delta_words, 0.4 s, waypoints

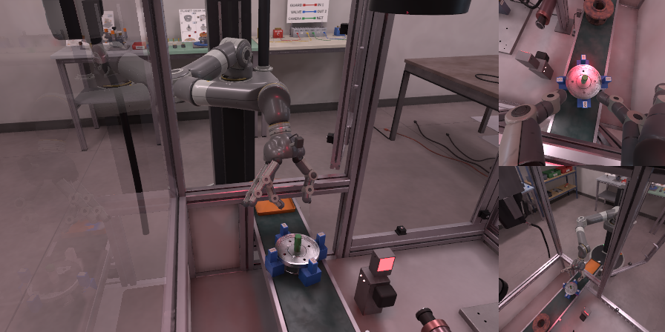R 113 523 740, 17 82 -55, -94 -3 -34, 55, tips 0 -40 176, 30 124 157, 0 38 178, -30 123 158. Base. Camera 695, 0 50 87, 100 1 0

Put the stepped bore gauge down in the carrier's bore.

R left 17 up 43 away 104 tipaway 2 cw 7 tipright 1 open 1t500500500i500500500m500499500r500500499 B500500500
